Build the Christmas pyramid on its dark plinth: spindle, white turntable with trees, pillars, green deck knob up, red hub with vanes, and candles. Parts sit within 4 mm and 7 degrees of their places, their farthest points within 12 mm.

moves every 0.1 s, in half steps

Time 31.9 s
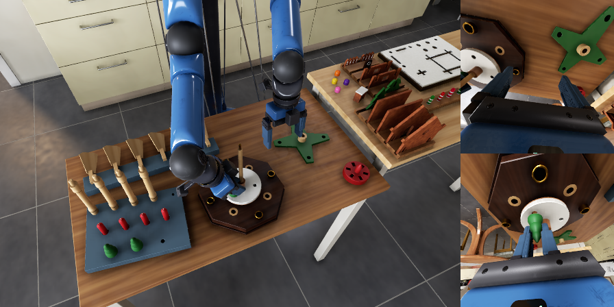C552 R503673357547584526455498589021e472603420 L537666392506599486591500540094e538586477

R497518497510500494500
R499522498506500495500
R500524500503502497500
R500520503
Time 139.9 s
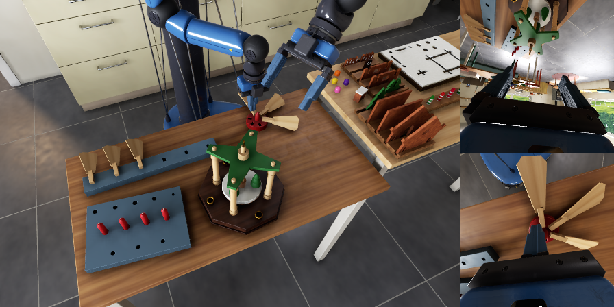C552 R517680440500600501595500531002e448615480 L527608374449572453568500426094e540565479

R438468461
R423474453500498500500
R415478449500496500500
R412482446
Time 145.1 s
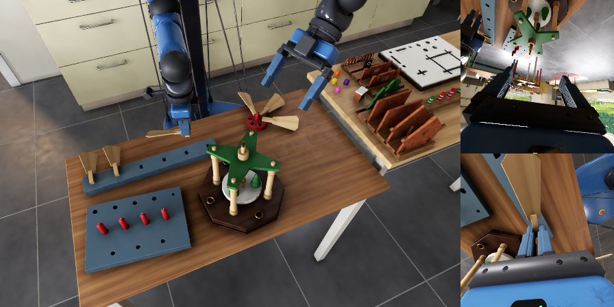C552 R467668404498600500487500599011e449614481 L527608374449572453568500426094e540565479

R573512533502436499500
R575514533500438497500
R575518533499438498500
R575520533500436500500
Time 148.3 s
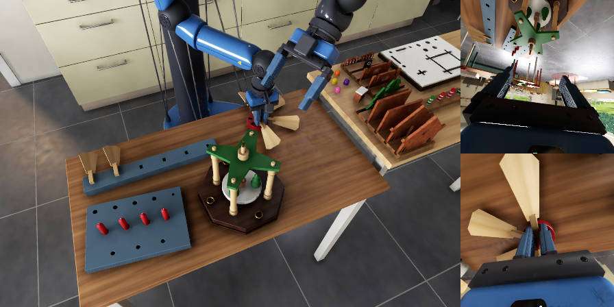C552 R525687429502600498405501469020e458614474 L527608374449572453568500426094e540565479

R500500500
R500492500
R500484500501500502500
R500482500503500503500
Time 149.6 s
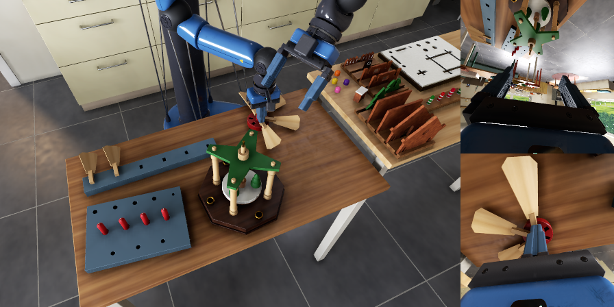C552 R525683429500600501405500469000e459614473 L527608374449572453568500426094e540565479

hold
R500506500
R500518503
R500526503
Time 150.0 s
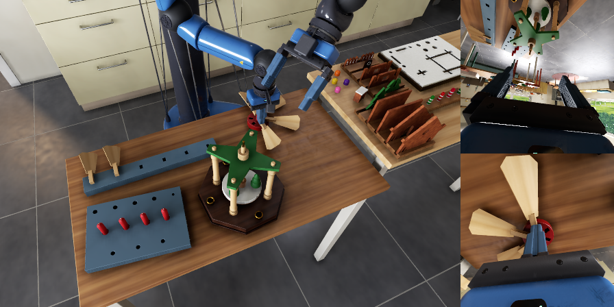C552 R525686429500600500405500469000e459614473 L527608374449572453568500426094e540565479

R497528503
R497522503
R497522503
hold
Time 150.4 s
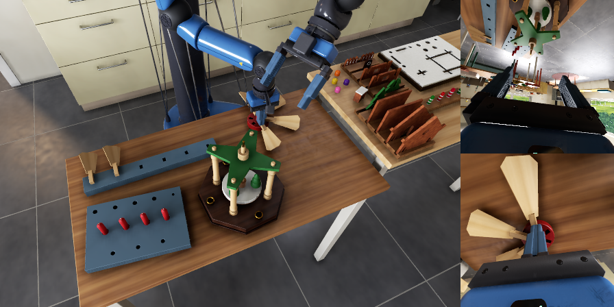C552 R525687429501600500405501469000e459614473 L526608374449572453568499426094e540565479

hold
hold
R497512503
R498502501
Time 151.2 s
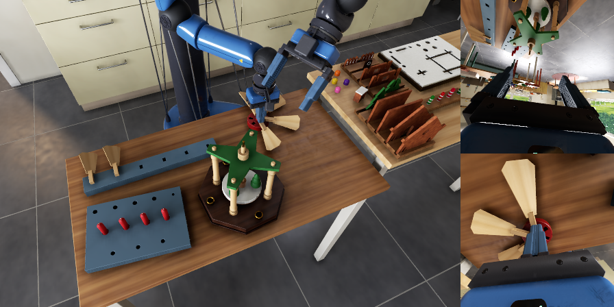C552 R524682429500600500404500472006e458614473 L527608374449572453568500426094e540565479

R460458484500532500500
R440466473500548500500
R427470467500558500500
R420474465500564500500
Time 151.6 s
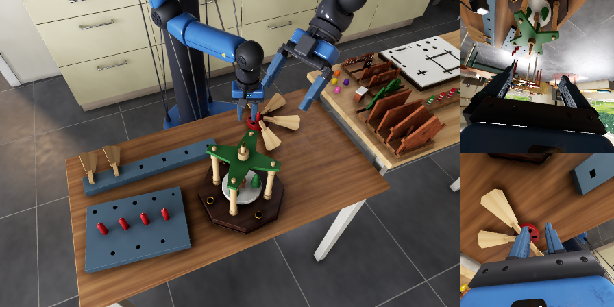C552 R510674423500600500400500510033e452614477 L527608374449572453568500426094e540565479

R419478467501566502500
R420480465501566502500
R419484464498566501500
R416488464498566501500
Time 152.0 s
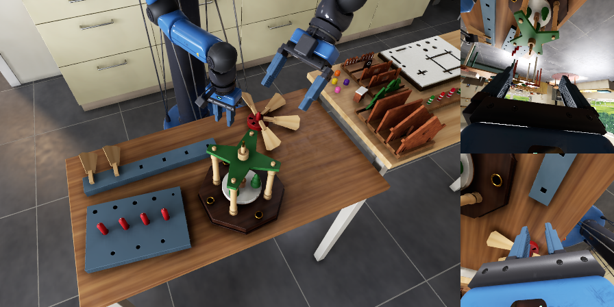C552 R492670415501600500418500557033e448614481 L527608374449572453568500426094e540565479

R416494464500566503500
R418496462500566503500
R418500462498566501500
R416504464498564501500
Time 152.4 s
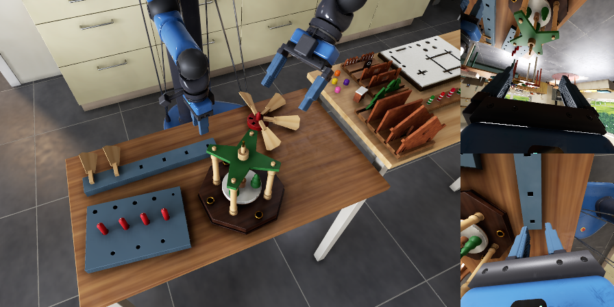C552 R474670407500600500456500590033e448614483 L527608374449572453568500426094e540565479

R415510462500564503500
R415512462501566502500
R415512462500566500500
R415512462498566501500
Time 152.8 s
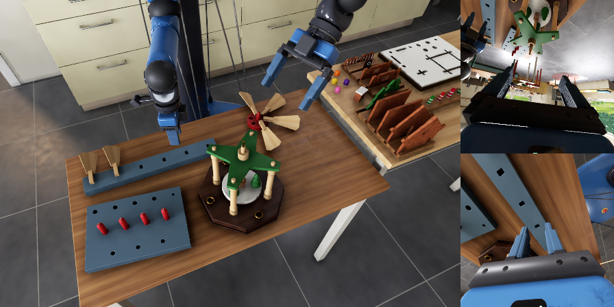C552 R455672399501600501505499600033e450615479 L527608374449572453568500426094e540565479

R415512459500566503500
R414510461500566503500
R415508462500566503500
R415508462498566501500
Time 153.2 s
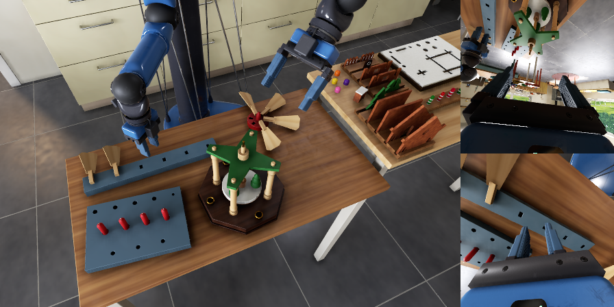C552 R436674391500600501553499585033e449614471 L527608374449572453568500426094e540565479

R415508462498566501500
R416508464501564502500
R423506466501558502500
R433504471498550501500
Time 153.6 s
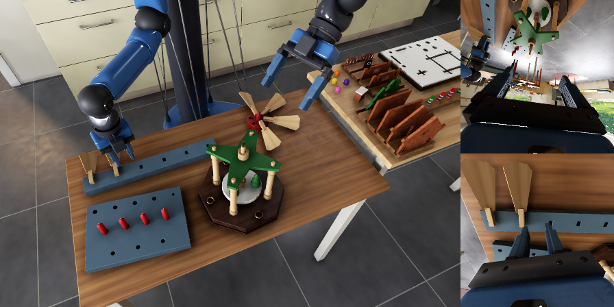C552 R418676383500600501586499552033e444612459 L527608374449572453568500426094e540565479

R449502478498538501500
R467500486498526501500
R484500493498514501500
hold
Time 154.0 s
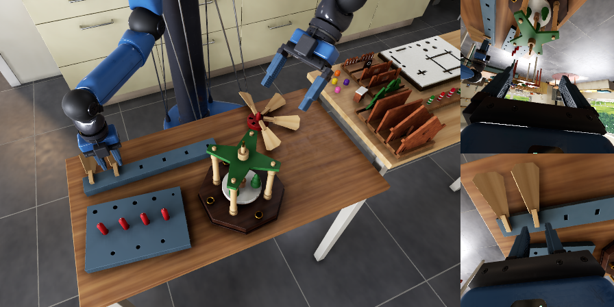C552 R412677380500600500593500536033e441611455 L527608374449572453568500426094e540565479

hold
hold
R500514500
R499530498
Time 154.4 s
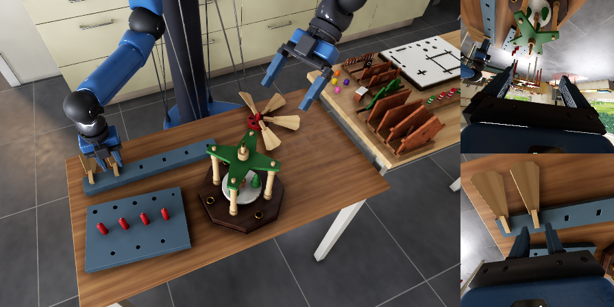C552 R412679380500600500593500536033e441611455 L527608374449572453568500426094e540565479

R499538498
R499538498
R499532498
R500524500
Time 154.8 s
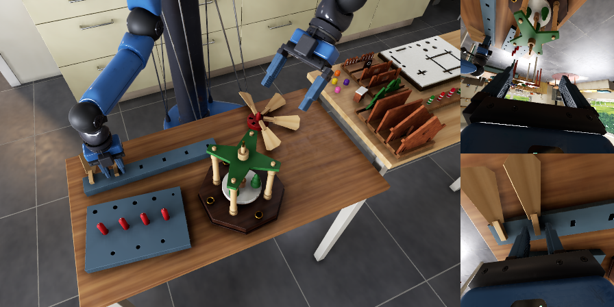C552 R412687380500600500593500536033e440610453 L527608374449572453568500426094e540565479

R500512500
hold
hold
R501500502500500500467
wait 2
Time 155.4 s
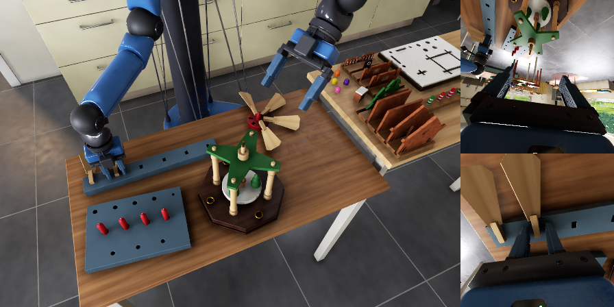C552 R412688380500600500593500536033e440610452 L527608374449572453568500426094e540565479

hold
hold
hold
R498498501
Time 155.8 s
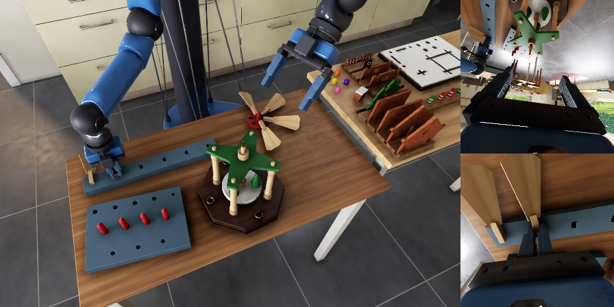C552 R412688380500600500593500536011e440610452 L527608374449572453568500426094e540565479

R498490501
R500482500
R500472500
R501462502
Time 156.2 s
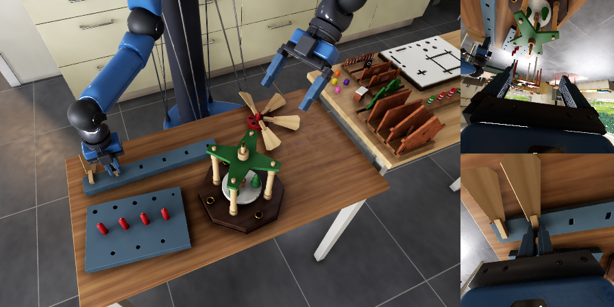C552 R412683380500600500593500536011e440610453 L527608374449572453568500426094e540565479

R511456507500496500500
R525454513500492500500
R548462528503486500500
R571472539502478499500
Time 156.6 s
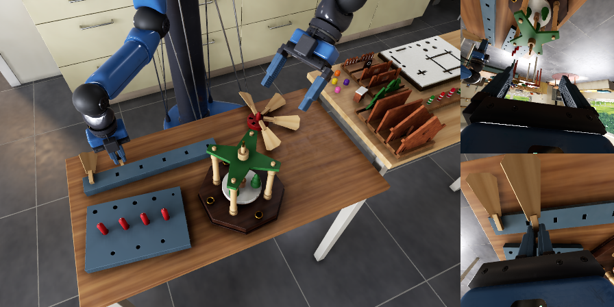C552 R420674384499600500590500544011e443612459 L527608373449572453568500426094e540565479

R586480548500474500500
R590482552500474500500
R591486554500472500500
R592490553502472499500
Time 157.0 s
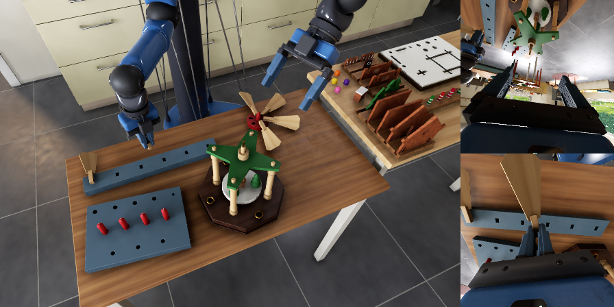C552 R440670395499600500579501562011e449614473 L527608374449572453568500426094e540565479

R594494551502474499500
R593500550502476499500
R591506551500476500500
R591512551500476500500
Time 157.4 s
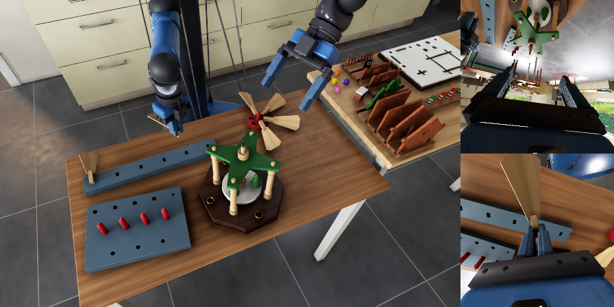C552 R460671407498600500565501576011e449614485 L527608374449572453568500426094e540565479

R591518551502476499500
R591522551502478499500
R593522550500478500500
R593520550500476500500
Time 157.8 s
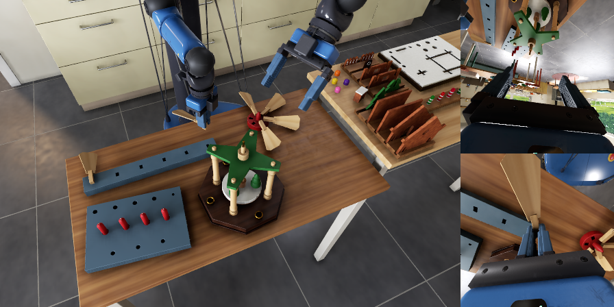C552 R480675418497600500551502586011e445614489 L527608374449572453568500426094e540565479

R593520550502476499500
R593520550502478499500
R594518551502478499500
R593518550500476500500
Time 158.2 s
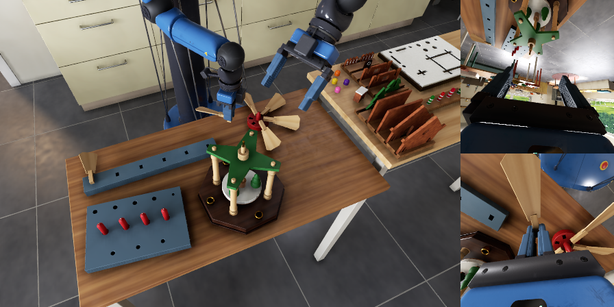C552 R500679429497600499535502594011e444614485 L527608374449572453568500426094e540565479

R586516545500478500500
R576514540503480500500
R560510530503486500500
R541506520502490499500
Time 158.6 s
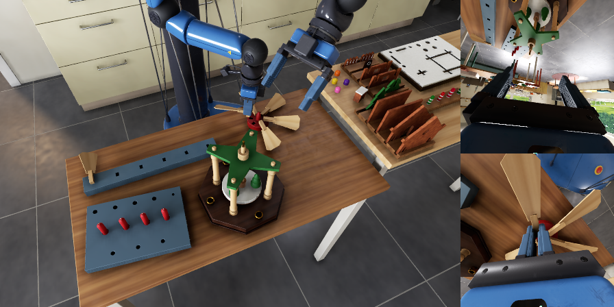C552 R515682437496600499522502598011e449615479 L527608374449572453568500426094e540565479

R520502512
R505500503
hold
hold
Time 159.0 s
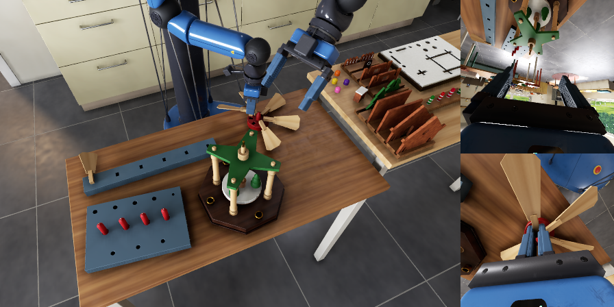C552 R517682438497600500521501598011e450615479 L527608374449572453568500426094e540565479

R503512497
R503524495
R500524497
R500518500
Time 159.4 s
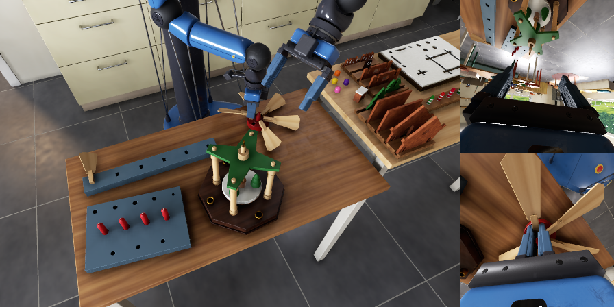C552 R517685437497600500521501598011e451614478 L527608374449572453568500426094e540565479

R500512500
hold
hold
hold
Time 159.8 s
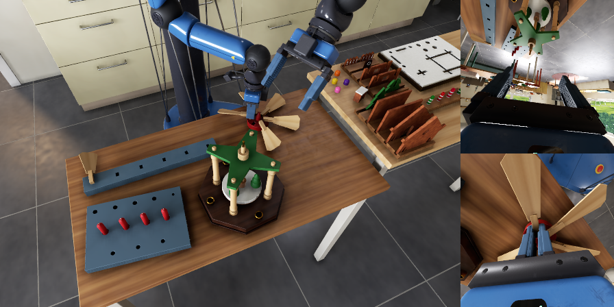C552 R517687437497600500521501598011e451615478 L527608374449572453568500426094e540565479

hold
R500502500498500501510
hold
hold
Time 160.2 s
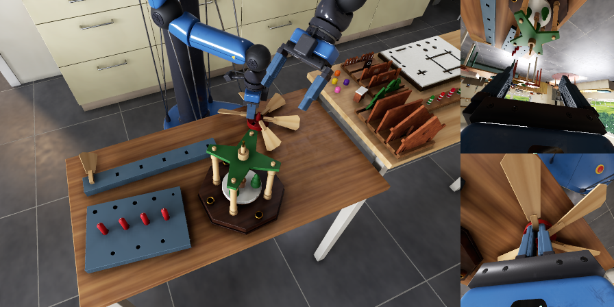C552 R517687437496600500521501598015e452614478 L527608374449572453568500426094e540565479

hold
hold
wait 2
R500494500499500498500
R500486500
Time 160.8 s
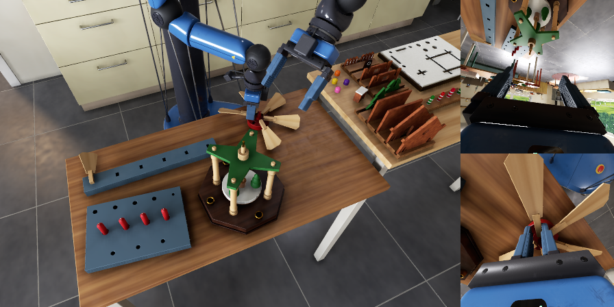C552 R517686437497600499521501598021e451615478 L527608374449572453568500426094e540565479

R500482500502500496500
R498484501503500495500
hold
R498498501
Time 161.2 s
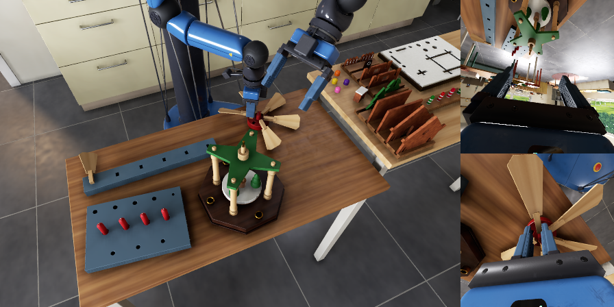C552 R517683437499600500521500598021e450615479 L527608374449572453568500426094e540565479

hold
R500500500500500500479
hold
hold
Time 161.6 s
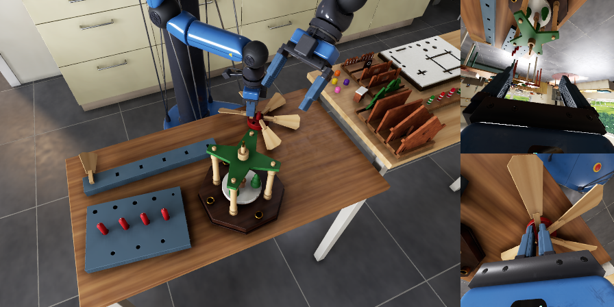C552 R517683437499600501521500598005e450615479 L527608374449572453568500426094e540565479

hold
hold
hold
R500506500
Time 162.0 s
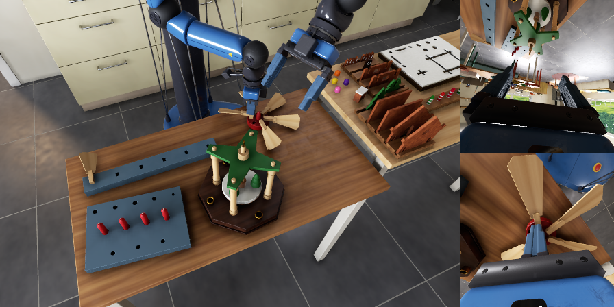C552 R517683437499600500521500598000e450615479 L527608374449572453568500426094e540565479

R500518500
R500526500
R500528500
R498522501
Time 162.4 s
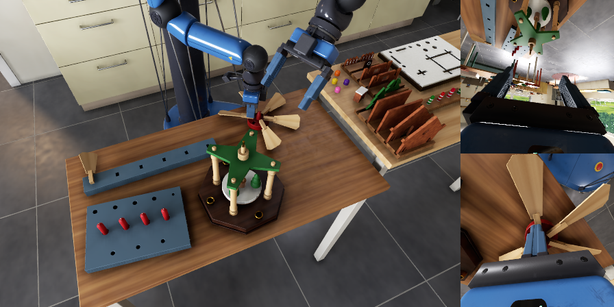C552 R517687437500600500521500598000e450614479 L527608374449572453568500426094e540565479

hold
hold
hold
hold
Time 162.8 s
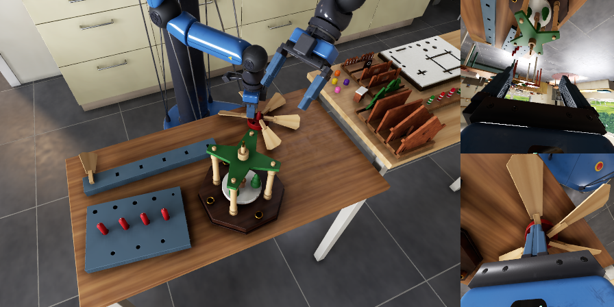C552 R517687437500600500521500598000e450614479 L527608374449572453568500426094e540565479

R498510501
R500500500
R500492500
R499484498500500500533
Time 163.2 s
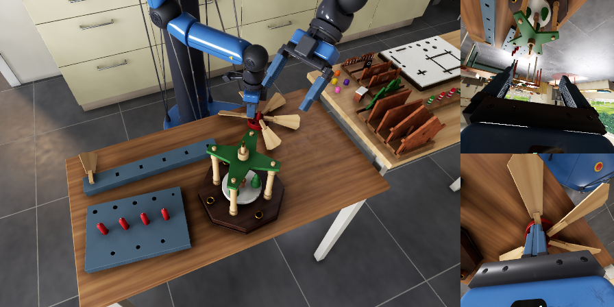C552 R517686437499600501521499598000e450615479 L527609373449572453568500426094e540565479

R493470498499502498500
R484460493499506498500
R459460480500512500500
R436464468501518502500
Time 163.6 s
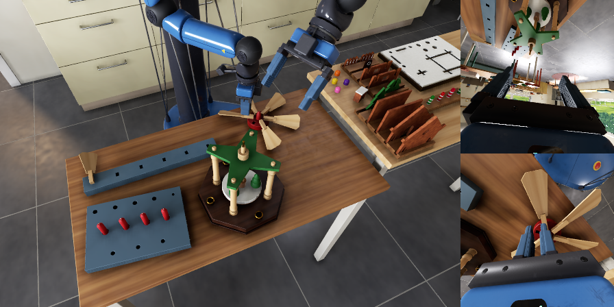C552 R510678434500600500527500596024e447614481 L527608374449572453568500426094e540565479

R421468463501522502500
R414472458498522501500
R411476455498522501500
R408478455498524501500
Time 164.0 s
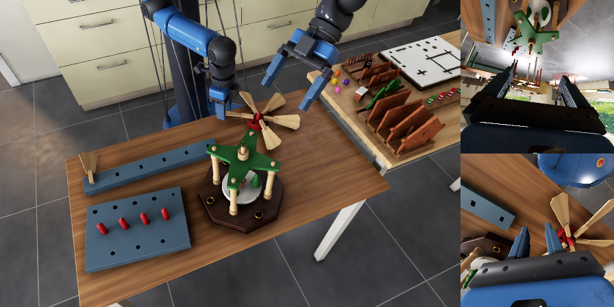C552 R491672424500600501543499590033e443614487 L527608374449572453568500426094e540565479

R408484455498524501500
R408488455498522501500
R409492452500522503500
R407496450500522503500
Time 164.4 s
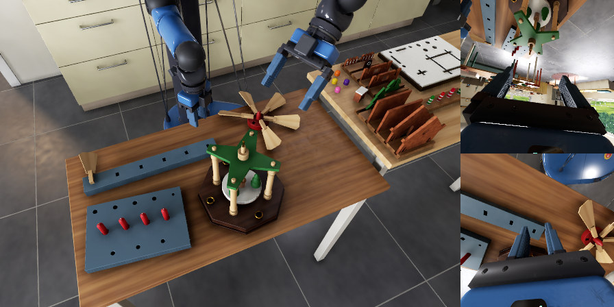C552 R471669414500600501558499581033e446614490 L527608374449572453568500426094e540565479

R407502450498522501500
R409506452498520501500
R409510452498520501500
R409512449498520501500
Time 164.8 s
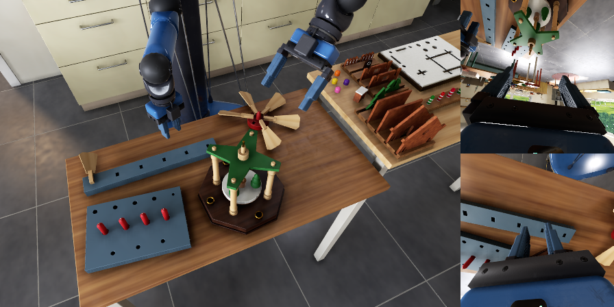C552 R451671404500600500570500571033e450614485 L527608374449572453568500426094e540565479

R409512449501520502500
R407510450501518502500
R407510450498518501500
R409510449498520501500
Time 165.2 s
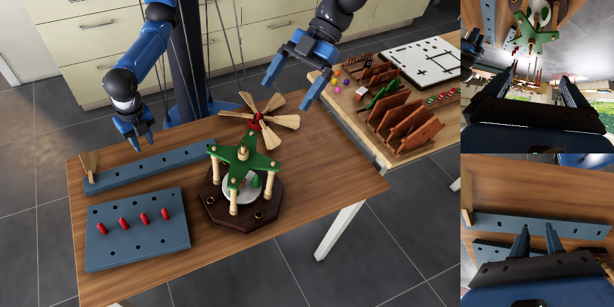C552 R431673393501600500580499560033e449614473 L527608373449572453568500426094e540565479

R409510449500520503500
R407508450500520503500
R409508449498520501500
R410506451498518501500
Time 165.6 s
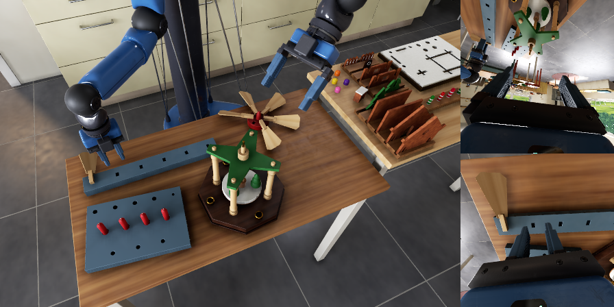C552 R411675382500600500588500547033e442612458 L527608374449572453568500426094e540565479

R418506454498518501500
R429504461500516500500
R446502470501512502500
R462500480500508503500
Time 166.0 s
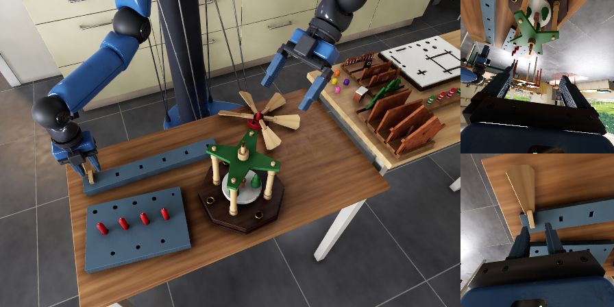C552 R397676374500600501593500537033e433606445 L527608373449572453568500426094e540565479

R482500492498504501500
R495498497
hold
hold
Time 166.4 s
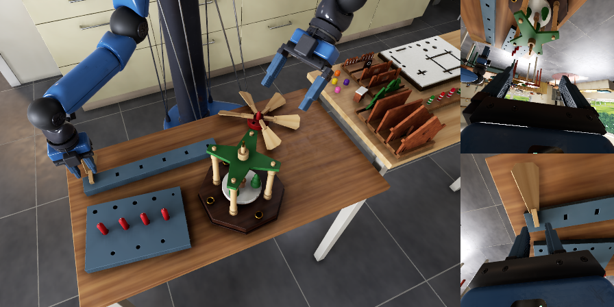C552 R395676373500600500593500536033e432605444 L527608374449572453568500426094e540565479

R500516500
R497532500
R497538500
R497538500
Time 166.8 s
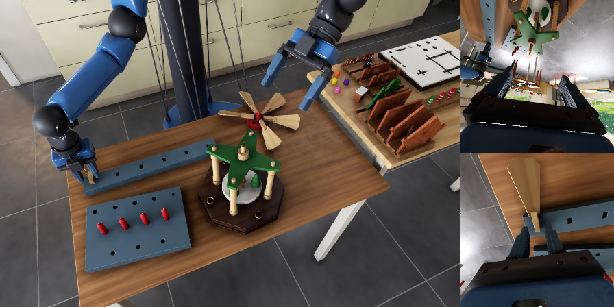C552 R395683373500600500593500536033e431605442 L527608374449572453568500426094e540565479

R500532500
R500524500500500500467
R500514500
hold
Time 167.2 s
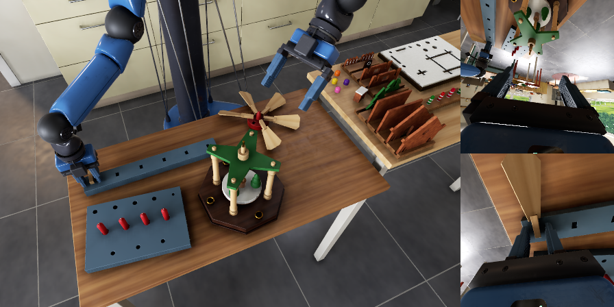C552 R395688373500600500593500536033e430603440 L527608374449572453568500426094e540565479

hold
hold
hold
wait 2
R501498502
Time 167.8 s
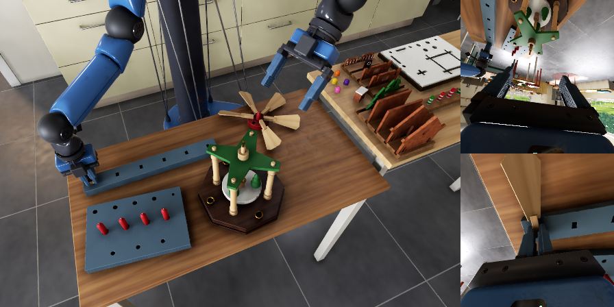C552 R395688373500600500593500536011e430603440 L527608374449572453568500426094e540565479

R500490500
R500482500
R500470500
R501462502
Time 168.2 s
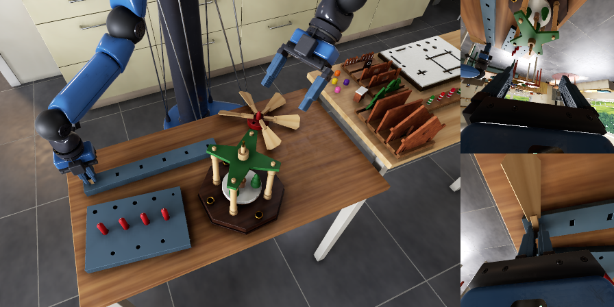C552 R395684373500600500593500536011e430604442 L527608374449572453568500426094e540565479

R511458507500494500500
R523456512500486500500
R545464522501474502500
R569474531503462500500
